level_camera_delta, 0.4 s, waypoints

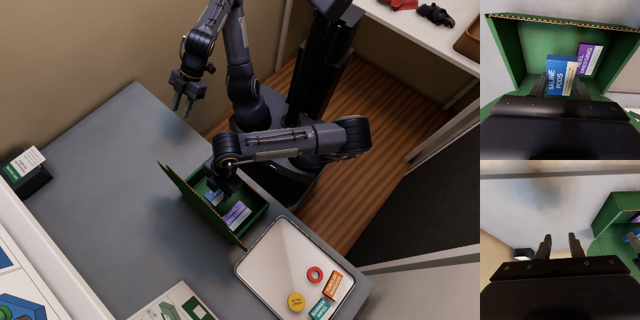R -193 794 535, -36 81 -46, 78 -1 -62, 34. L -61 841 274, -14 98 -15, 72 0 -69, 49. Base. Camera 947, 0 91 41, 100 0 0

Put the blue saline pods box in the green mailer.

L501535499500500500489 B500500500
